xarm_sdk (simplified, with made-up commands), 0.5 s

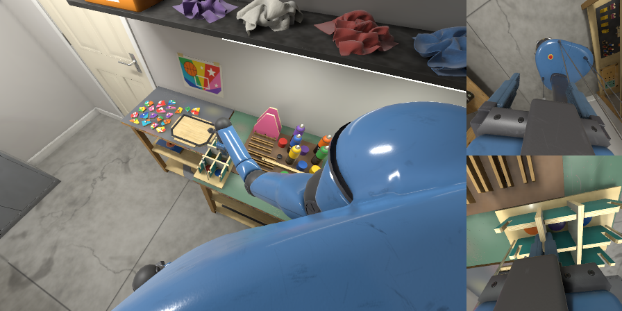R 575 -236 940, 0 0 -100, -62 79 0, 8. L 172 220 885, 0 0 -100, 5 -100 0, 94. Base. Head -28 58. Camera 91 -32 1741, 47 -25 -85, -47 -88 0
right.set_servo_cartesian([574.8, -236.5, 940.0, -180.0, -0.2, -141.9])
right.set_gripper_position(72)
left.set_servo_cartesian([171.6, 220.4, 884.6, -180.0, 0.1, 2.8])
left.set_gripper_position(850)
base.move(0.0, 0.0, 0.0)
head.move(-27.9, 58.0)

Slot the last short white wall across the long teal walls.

right.set_servo_cartesian([575.0, -236.5, 920.0, -180.0, -0.2, -141.9])
right.set_gripper_position(180)
left.set_servo_cartesian([171.6, 220.2, 884.6, -180.0, 0.1, 2.8])
base.move(0.1, -0.1, 0.0)
head.move(-28.0, 57.9)
